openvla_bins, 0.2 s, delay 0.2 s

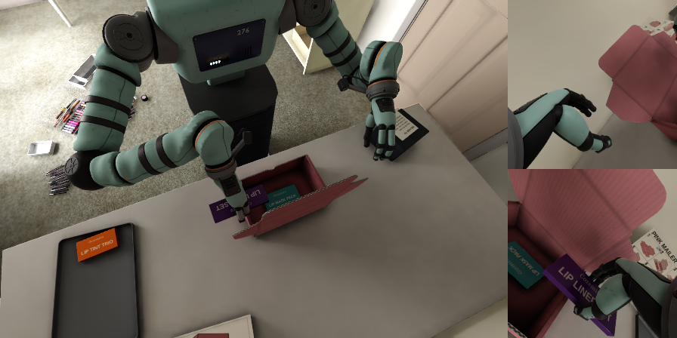R -36 84 567, 0 41 91, 38 85 -37, 42, tips 13 11 104, 18 66 105, 3 66 105. L 278 -47 538, 1 84 55, -1 -55 84, 48, tips 13 -9 104, 18 -70 106, 3 -70 105. Base. Camera 1473, 0 -40 -91

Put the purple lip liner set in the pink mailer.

158 120 139 128 128 128 86 128 128 128 128 128 128 128 128 128 128 128 128 128 128 128 152 128 128 128 128 128 128 128 128 128 128 128 128
